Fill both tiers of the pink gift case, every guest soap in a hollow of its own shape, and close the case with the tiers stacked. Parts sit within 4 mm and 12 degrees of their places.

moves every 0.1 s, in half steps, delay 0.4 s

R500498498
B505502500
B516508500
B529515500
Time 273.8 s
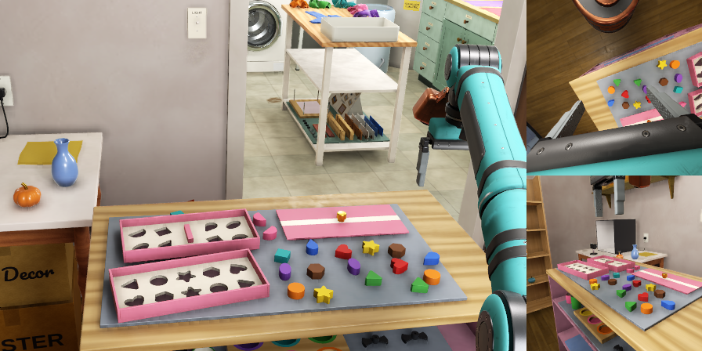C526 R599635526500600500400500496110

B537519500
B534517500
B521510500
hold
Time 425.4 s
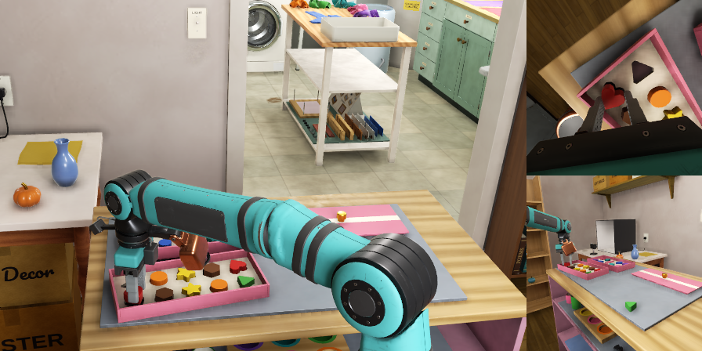C526 R444703520500600500514500599037

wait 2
R504502497
R504508497
R504514497
R502514498
R502512500
R502508500
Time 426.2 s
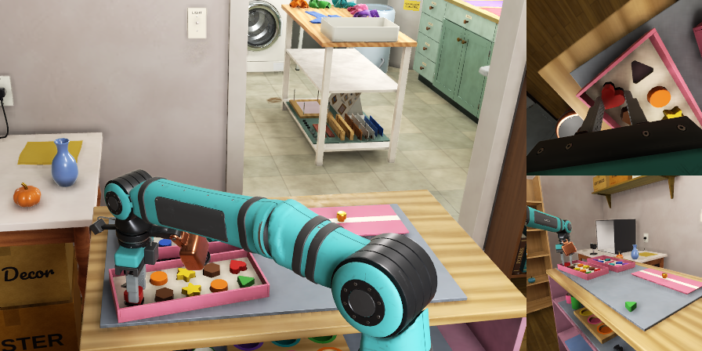C526 R444703520500600500514500599037

hold
R502500498
hold
hold
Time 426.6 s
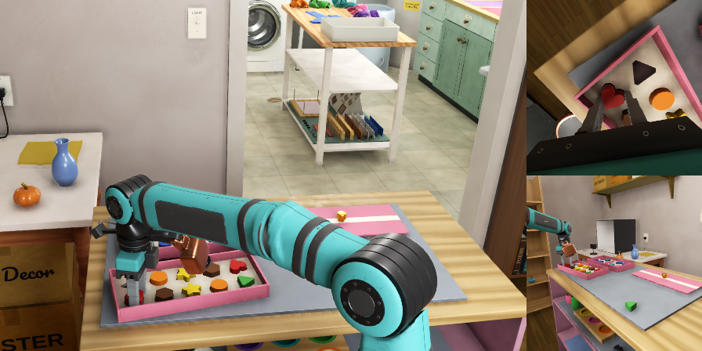C526 R444705520500600500514500599037

R502496498500500500510
R502496498500500500507
hold
hold
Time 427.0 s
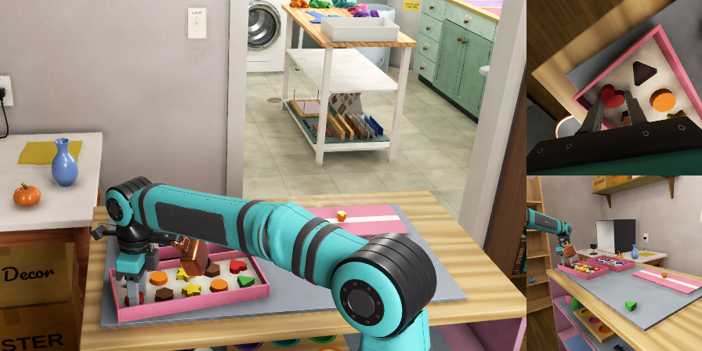C526 R444706520500600500514500599037

R502484498
R502460498
R510442501500496500500
R527436502500490500500
R553448507500484500500
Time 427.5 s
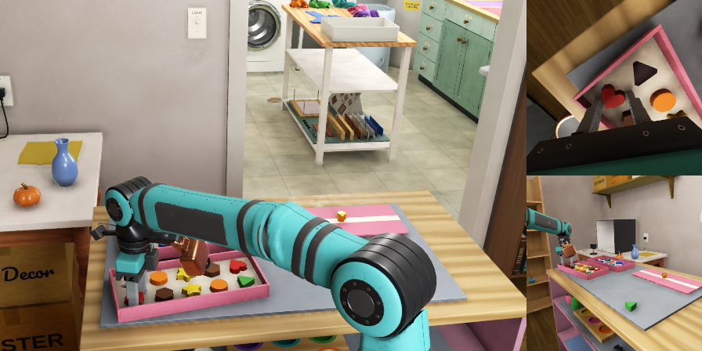C526 R444706520500600500514500599044

R584460510500478500500
R612472513500474500500
R633482517500472500500
R647490520502472500500
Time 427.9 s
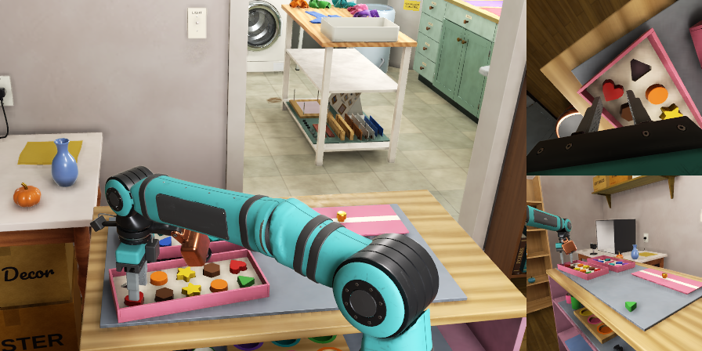C526 R445700520500600500512500599044

R654494520502472500500
R655496519502472500500
R657496519500472500500
R657498520500474500500
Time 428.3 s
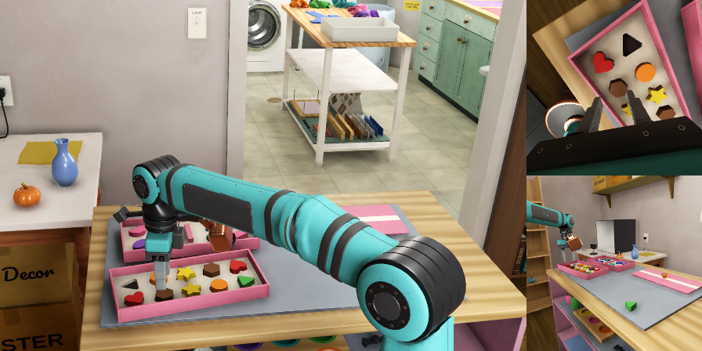C526 R460695522500600500499500600044

R657498520500474498500
R657498519500472498500
R655496520500472498500
R656496521501472498500
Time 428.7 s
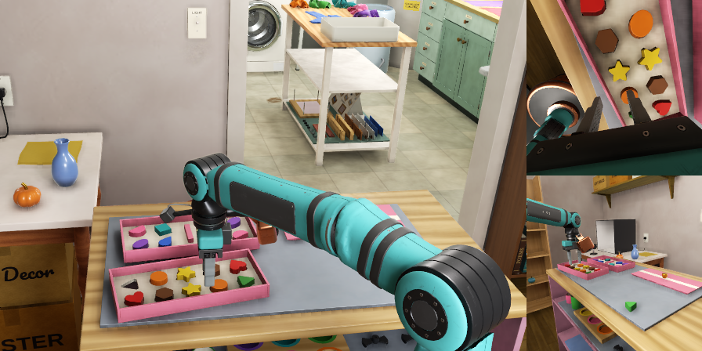C526 R484694526499600500484500599044

R657498521503472499500
R658498521503472499500
R658498521501472498500
R657498521501472498500
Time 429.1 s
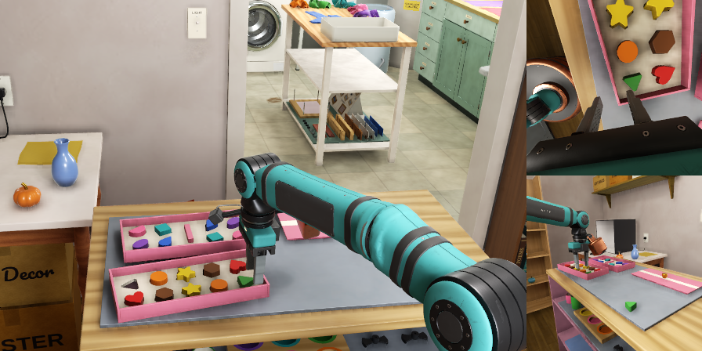C526 R508694529499600500469500595044

R656496523501472498500
R657498523501472498500
R655498521501474498500
R656498521501474498500
